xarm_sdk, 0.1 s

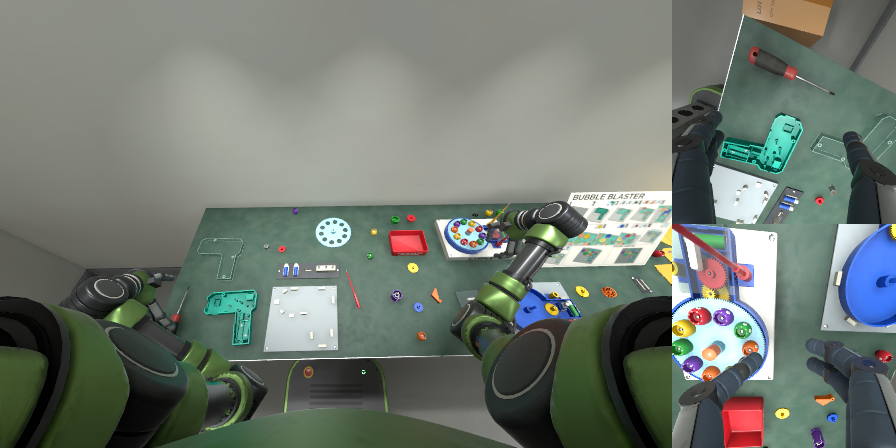R 496 -555 883, -6 0 -100, -98 -17 6, 48, tips 0 -33 146, 12 32 146, -12 32 147. L 298 480 914, 1 0 -100, 94 34 1, 126, tips 0 75 145, 12 -74 147, -12 -74 147. Base. Head 0 54. Camera 105 -1 1565, 58 0 -81, 0 -100 0
right.set_servo_cartesian([496.5, -555.4, 882.8, 176.3, 0.3, -80.4])
right.set_gripper_position(320)
right.move_thumb(0.0, -32.7, 145.5)
right.move_index(11.5, 31.7, 146.4)
right.move_middle(-11.5, 32.1, 146.6)
left.set_servo_cartesian([297.8, 480.0, 913.7, 179.5, 0.0, 109.9])
left.set_gripper_position(850)
left.move_thumb(0.0, 75.2, 145.4)
left.move_index(11.5, -74.1, 146.5)
left.move_middle(-11.5, -74.1, 146.5)
base.move(0.0, 0.0, 0.0)
head.move(0.0, 54.4)

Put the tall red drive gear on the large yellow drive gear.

right.set_servo_cartesian([541.7, -507.7, 882.9, 177.4, 0.7, -74.9])
right.move_thumb(0.0, -32.8, 145.4)
right.move_index(11.5, 32.1, 146.5)
right.move_middle(-11.5, 33.2, 145.8)
left.set_servo_cartesian([297.8, 480.1, 913.6, 179.5, 0.0, 109.9])
base.move(0.0, -0.1, 0.0)
